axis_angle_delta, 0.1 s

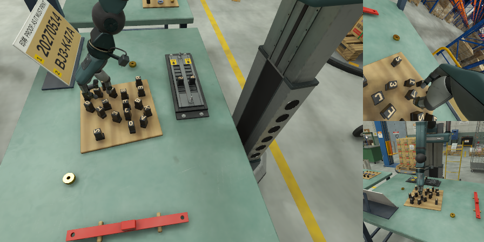R 623 55 85, -14 -8 -99, 97 17 -16, 16, tips 15 25 125, 15 69 125, 6 43 74. Base. Camera 508 550 555, -18 -57 -80, -97 25 4

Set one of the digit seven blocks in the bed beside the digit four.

position: 0.0 0.0 -0.8; rotation: 0.63 -0.73 0.26 0.1; gripper: 1.5; thumb: 0.0 0.0 0.0; index: 0.0 0.0 0.0; middle: 0.0 0.0 0.0
base: 0.0 0.0 0.0
